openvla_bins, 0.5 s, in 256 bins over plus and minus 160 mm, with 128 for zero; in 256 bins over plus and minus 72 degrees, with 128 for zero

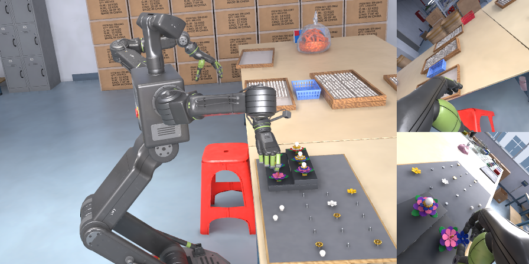R 266 134 1685, 9 93 35, 16 33 -93, 12, tips 17 27 106, 18 64 107, 6 43 69, -10 41 61, -21 40 55. L 51 -264 2284, 9 93 35, -97 16 -17, 96, tips 15 12 123, 21 -106 124, 4 -106 125, -13 -107 122, -28 -104 102. Base. Camera 815, -9 -93 -35

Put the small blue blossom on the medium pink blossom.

128 128 129 128 128 128 27 128 128 128 128 128 128 128 128 128 128 128 128 128 128 128 128 128 128 128 128 128 255 128 128 128 128 128 128 128 128 128 128 128 128 128 128 128 128 128 128
